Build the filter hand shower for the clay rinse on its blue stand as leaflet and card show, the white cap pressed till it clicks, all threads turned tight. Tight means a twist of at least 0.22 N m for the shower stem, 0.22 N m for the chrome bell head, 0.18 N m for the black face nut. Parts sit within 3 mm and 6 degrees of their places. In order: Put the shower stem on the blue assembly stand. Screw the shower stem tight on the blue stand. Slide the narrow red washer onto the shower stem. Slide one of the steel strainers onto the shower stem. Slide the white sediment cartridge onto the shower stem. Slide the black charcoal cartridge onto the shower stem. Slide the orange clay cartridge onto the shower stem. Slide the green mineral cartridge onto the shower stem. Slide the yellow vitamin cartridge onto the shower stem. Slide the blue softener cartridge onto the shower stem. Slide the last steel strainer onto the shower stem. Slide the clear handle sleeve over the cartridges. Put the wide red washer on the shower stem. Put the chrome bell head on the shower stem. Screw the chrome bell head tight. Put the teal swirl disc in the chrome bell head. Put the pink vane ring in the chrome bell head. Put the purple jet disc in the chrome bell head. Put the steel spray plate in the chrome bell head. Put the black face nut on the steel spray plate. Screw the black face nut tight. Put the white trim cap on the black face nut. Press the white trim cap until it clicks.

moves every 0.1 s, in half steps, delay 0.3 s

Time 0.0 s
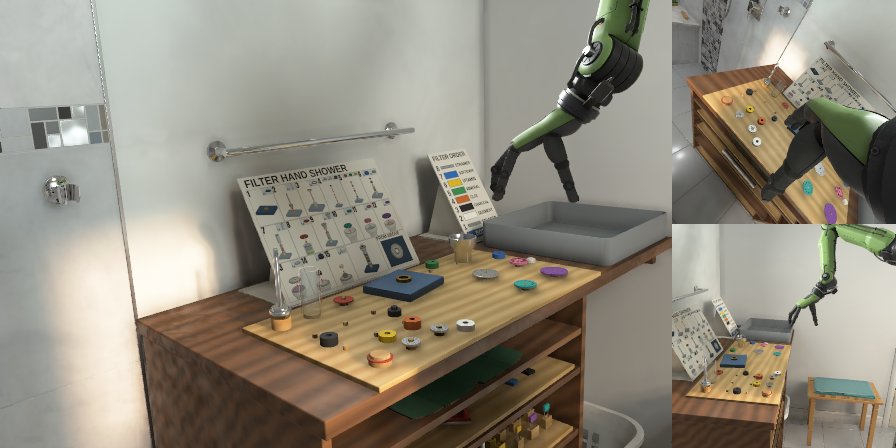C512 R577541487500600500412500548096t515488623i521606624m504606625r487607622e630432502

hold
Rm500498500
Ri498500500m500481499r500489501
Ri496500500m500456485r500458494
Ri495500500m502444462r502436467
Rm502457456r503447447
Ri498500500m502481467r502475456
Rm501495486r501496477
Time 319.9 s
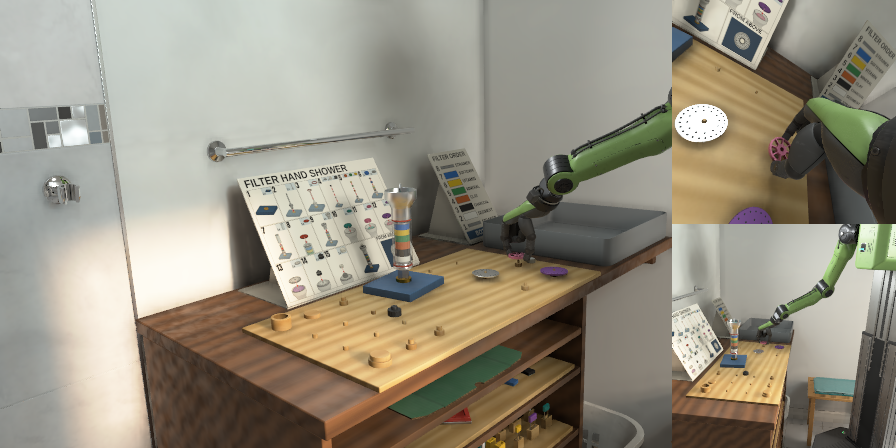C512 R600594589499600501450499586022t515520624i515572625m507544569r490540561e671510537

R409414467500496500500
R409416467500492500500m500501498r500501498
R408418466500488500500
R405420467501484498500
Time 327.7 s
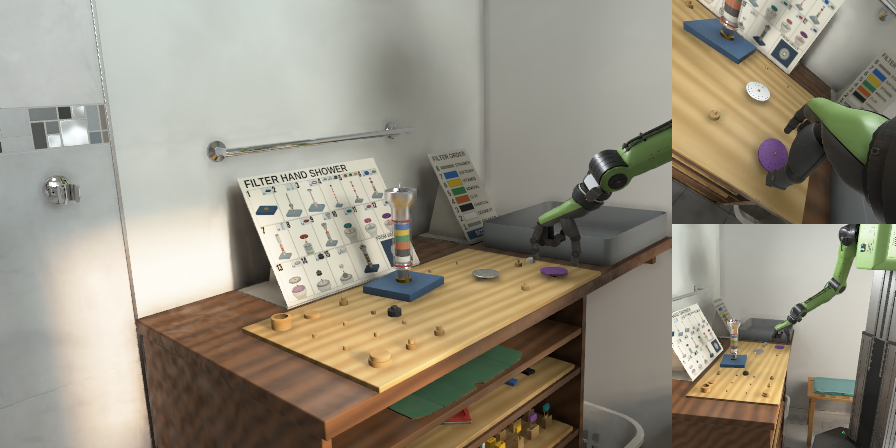C512 R614592567499600501426499568048t515503624i515590626m507543574r490540566e694506533

R500510500
hold
hold
hold
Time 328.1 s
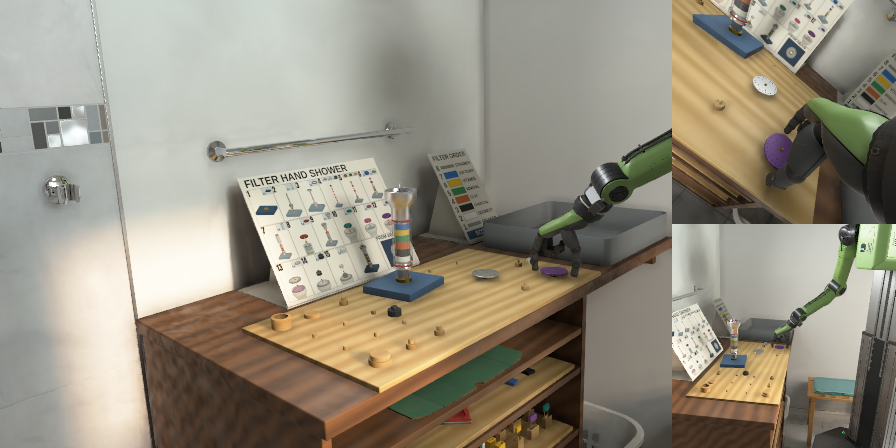C512 R614598567498600502423497564048t515503624i515590626m507543574r490540566e691508531

Rt500506500i500497500
hold
Ri500497500
Rt500504500i500497500
Rt500504500i500497500
Rt500504500i500496500
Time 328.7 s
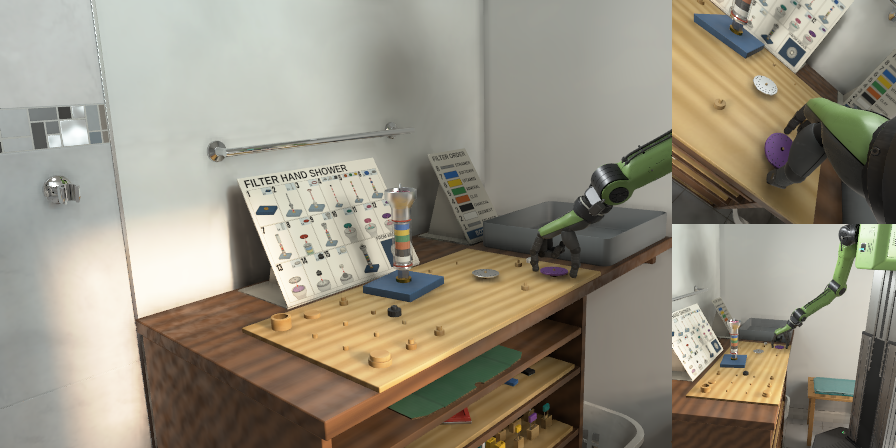C512 R614598567498600502423497564045t515506624i515588626m507543574r490540566e691508530

Rt500504500i500496500
Rt500503500i500496500
Rt500503500i500496500
hold
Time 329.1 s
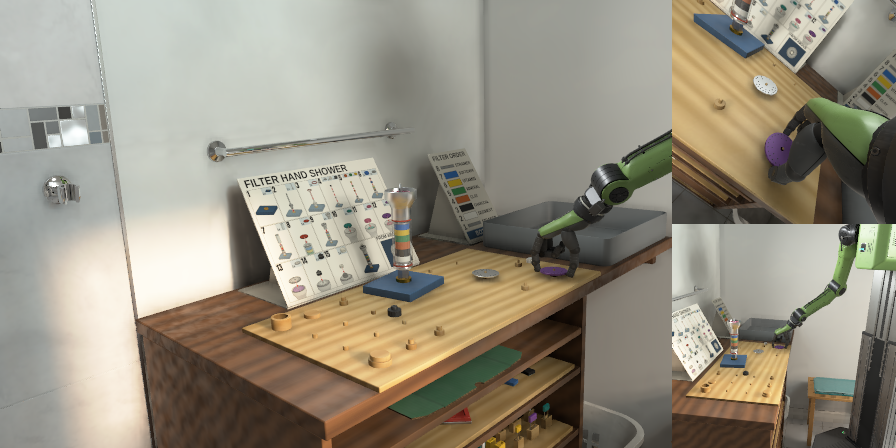C512 R614598567498600502423497564036t515512624i515583626m507543574r490540566e691508530

Rt501507499i501493499m500500498r500500498
Rt501511499i501489499m500500497r500500497
R500494500498504499500m500500497
R500484500497508496500t500513499i500488499m500500497r500500497
R487464500497512496500m500500497r500500497
R466442501499516497500m500500497
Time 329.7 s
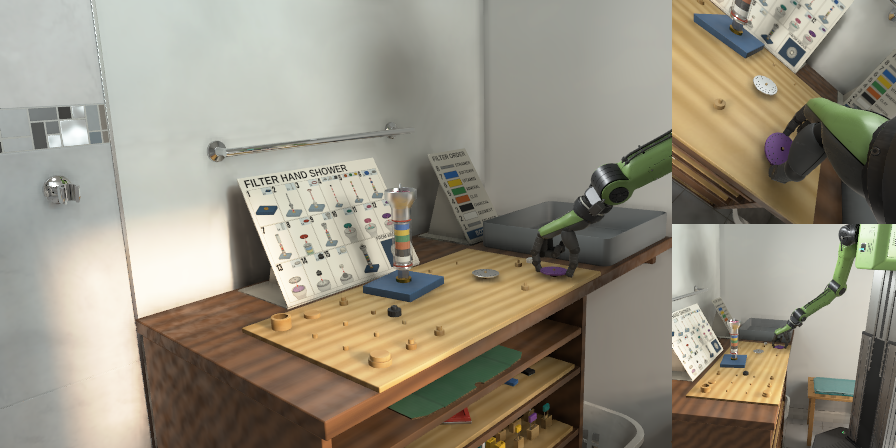C512 R614598567498600502423497564033t515514624i516581625m507543572r490540564e691508530

R442426500498518499500i501488499m500500497r500500497
R422420500500520500500
R411420499500518500500m500500497r500501497
R407422499500516500500
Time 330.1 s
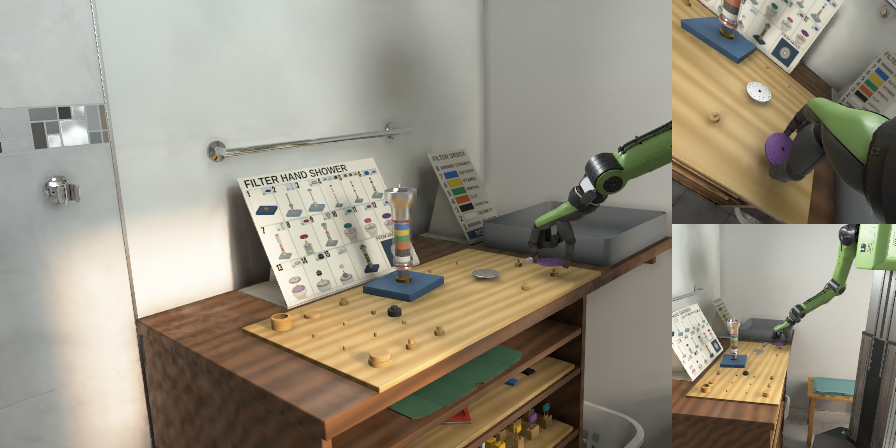C512 R613593567500600500428500569033t515514624i515581625m507543569r490540561e692507533

R405424498500512500500
R404424500m500501498r500501498
R404426500501502498500
R402428501
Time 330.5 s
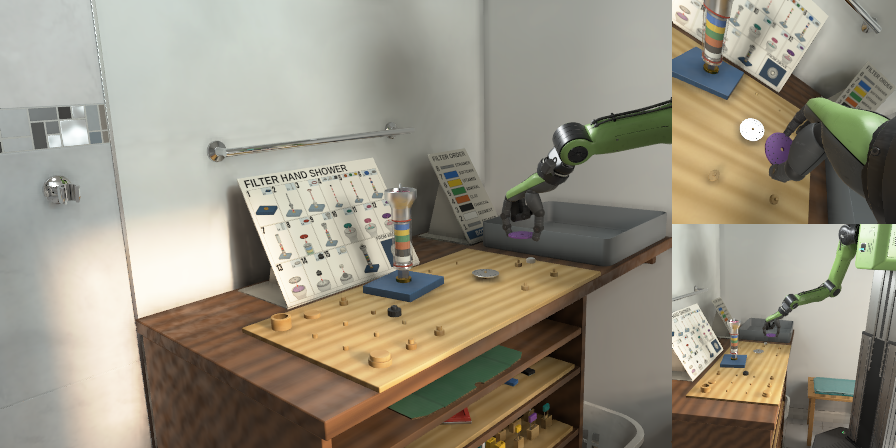C512 R594575567500600500439500579033t515515624i515581625m507544565r490541558e681510534

R402430501500496500500
R402432501500492500500
R400434500500488500500
R399436502500486500500
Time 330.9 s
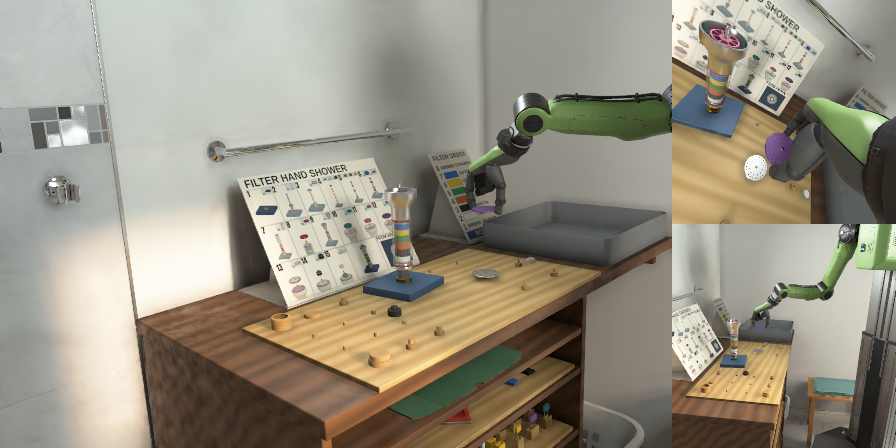C512 R574559567500600500441500581033t515515624i515581625m507544563r490542556e662513533

R400444500502484501500
R406454501502484501500
R425472499500486500500
R452494499500490500500
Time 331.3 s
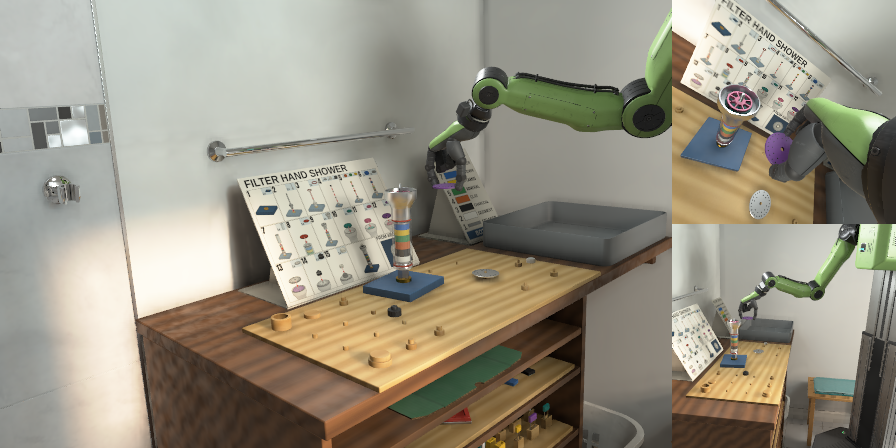C512 R553545567501600500435501576033t515515624i515581625m507544563r490542556e640511532

R478508500501494503500
R494506499501498503500
R500502500
hold
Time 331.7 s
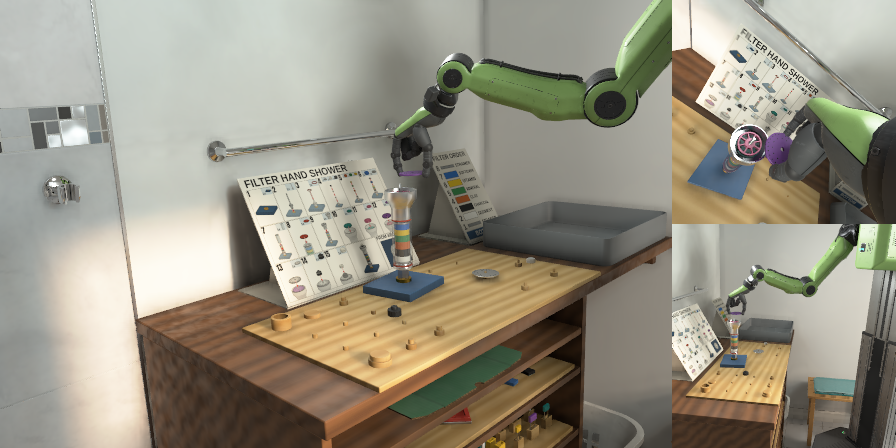C512 R537539567501600500428501569033t515515624i515581625m507544563r490542556e625505531

hold
hold
hold
hold
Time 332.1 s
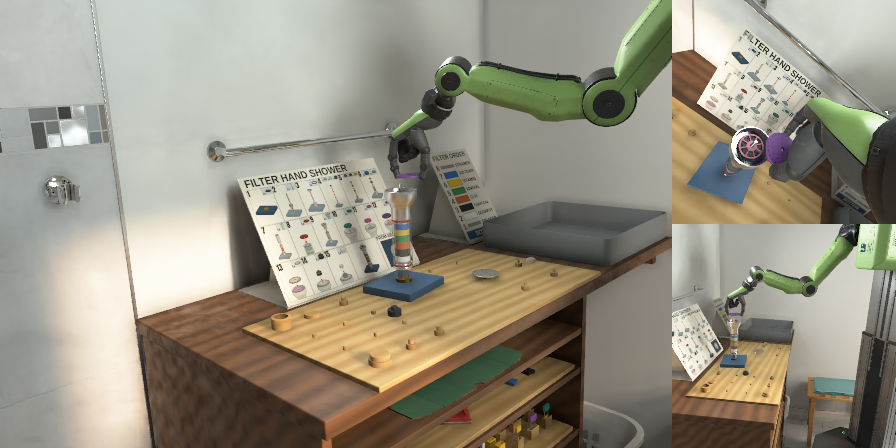C512 R536540567500600500427500569033t515515624i515581625m507544563r490542556e624505530

R491500487500494500500
R480500472500488500500
R474502463500484500500
R474504463500486500500t499512499m500501499r500501500
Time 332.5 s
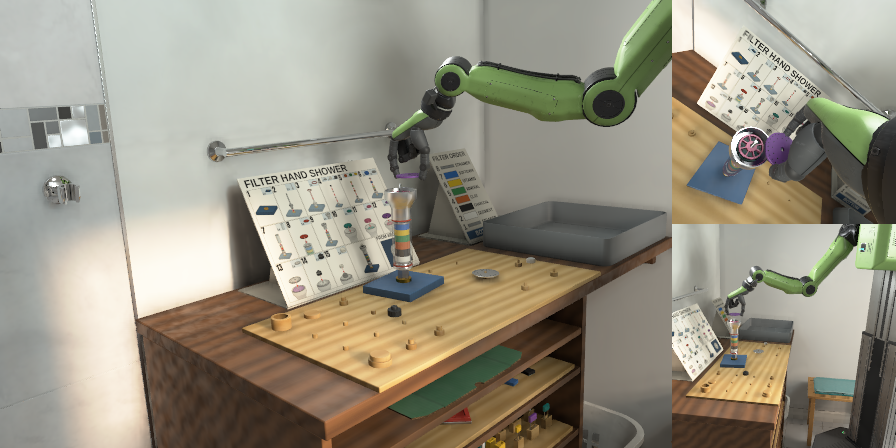C512 R536540567500600500427500568033t515515624i515581625m507544563r490542556e624505530

R480506472500490500500
R489508486500494500500
R496514494500496500500
R499516497
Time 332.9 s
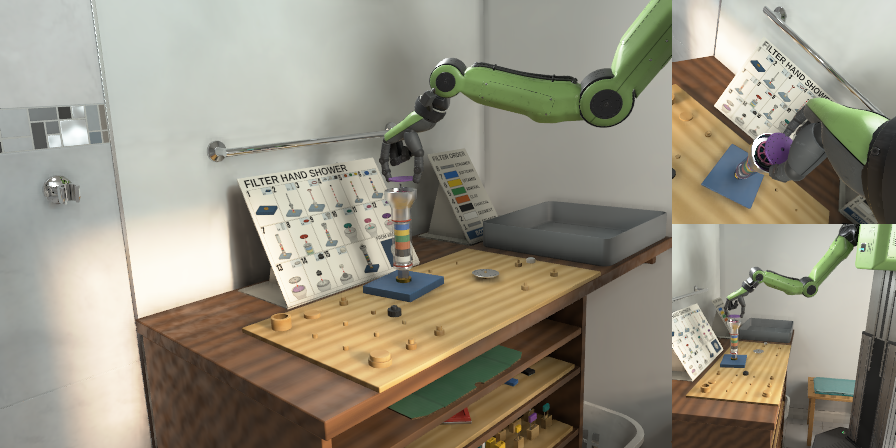C512 R531541560500600500421500561033t514514625i515581625m507545563r490542556e621506527

R501512498
hold
hold
hold
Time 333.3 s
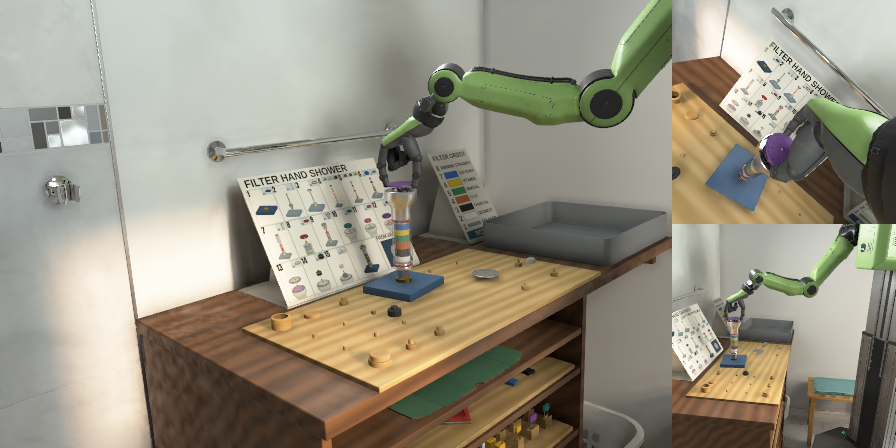C512 R530544559500600500419500559034t513515625i515581625m507545562r490543556e621506525

Rt501506500i501494500
Rt500499500i500499500
Rt500499500i500502500
Rt500497500i500503500
Rt500497500i500504500
Rt500493500i500506500m500499503r500499502
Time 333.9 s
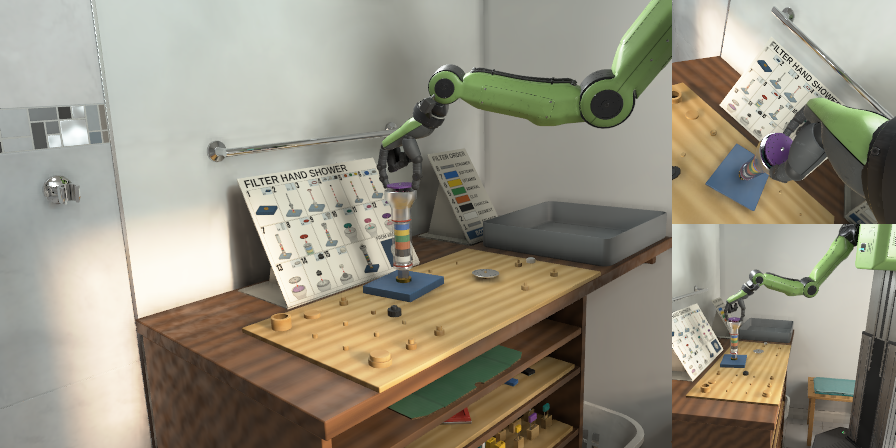C512 R530544559500600500419500559035t514513625i515582626m507545562r490543556e621506525

Rt501494500i500504500m500498507r500499505
Ri500502500m500498508r500499505
Rm500499507r500499505
Rm500500505r500499505
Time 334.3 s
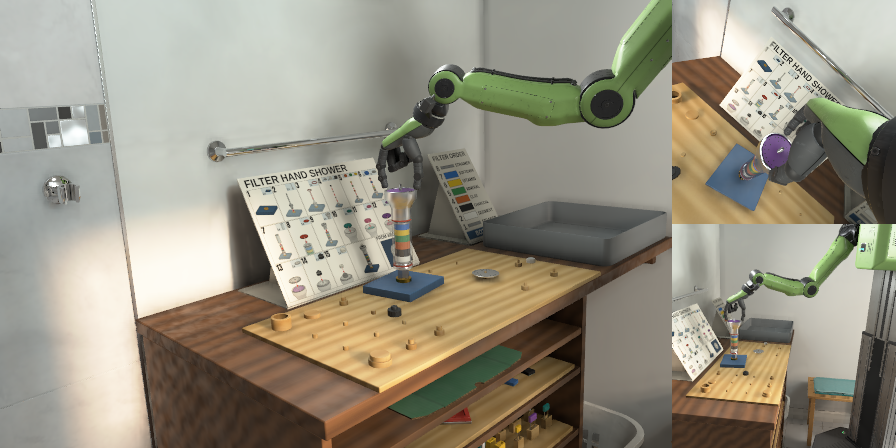C512 R530544559500600500419500559043t513508625i515587626m507545564r490542557e621506525

Rr500499505
Rm500500502
hold
R507498508500504500500t500497500i500503500
